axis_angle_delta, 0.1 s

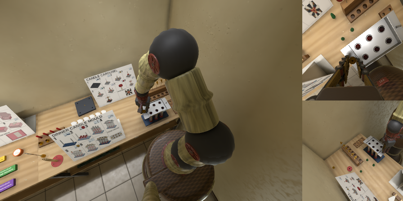R 415 42 1019, 1 0 -100, -57 -82 0, 24. Base. Camera 37 164 1853, 45 -22 -87, -43 -90 0

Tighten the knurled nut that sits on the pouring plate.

position: 0.1 0.1 0.1; rotation: 0.01 -0.01 -1.00 30.7; gripper: 1.8
base: 0.0 0.0 0.0
